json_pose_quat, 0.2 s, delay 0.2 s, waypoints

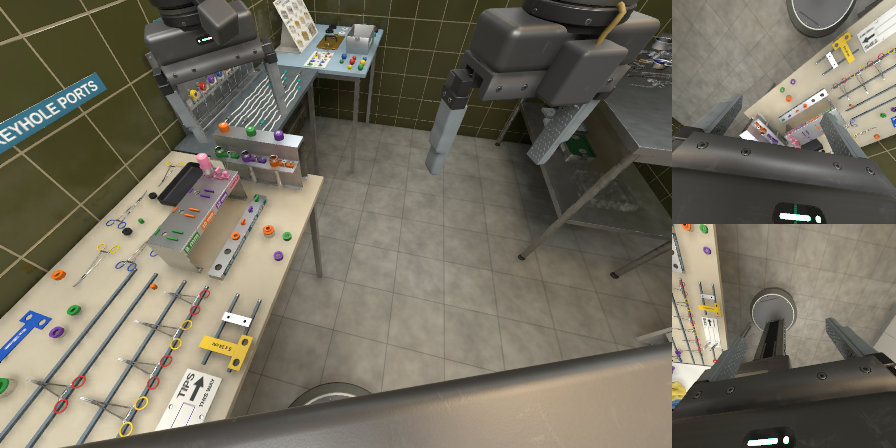R 328 -206 523, 0 0 -100, 0 -100 0, 110. L 490 73 494, 3 -11 -99, -27 96 -12, 110. Base. Camera 124 -12 698, 61 -9 -79, -14 -99 0
{"right": {"position": [0.328, -0.206, 0.523], "rotation": [0.002, -1.000, 0.000, -0.001], "gripper": 0.110}, "left": {"position": [0.490, 0.073, 0.494], "rotation": [0.006, -0.135, 0.989, -0.058], "gripper": 0.110}, "base": [0.000, 0.000, 0.000]}

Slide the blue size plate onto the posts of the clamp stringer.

{"right": {"position": [0.328, -0.205, 0.523], "rotation": [0.001, -1.000, 0.000, -0.001]}, "left": {"position": [0.542, 0.156, 0.454], "rotation": [-0.005, -0.400, 0.907, -0.132]}, "base": [0.000, 0.000, 0.001]}
